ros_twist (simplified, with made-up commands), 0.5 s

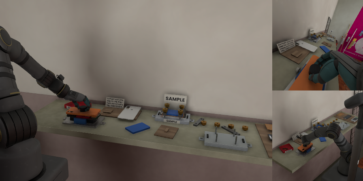R 502 -5 69, 49 -4 -87, -1 -100 4, 27, tips 12 16 105, 18 57 105, 4 55 105. Base. Camera -526 -501 512, 93 23 -30, 24 -97 2

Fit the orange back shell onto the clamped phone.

twist: {linear: {x: 0.001, y: -0.001, z: -0.021}, angular: {x: 0.02, y: 0.04, z: -0.04}}
gripper: {position: 0.012}
thumb: {thumb_x: 0.002, thumb_y: 0.000, thumb_z: -0.002}
index: {index_x: 0.000, index_y: 0.000, index_z: 0.000}
middle: {middle_x: 0.000, middle_y: 0.000, middle_z: 0.000}
cmd_vel: {linear: {x: 0.000, y: 0.000}, angular: {z: 0.000}}
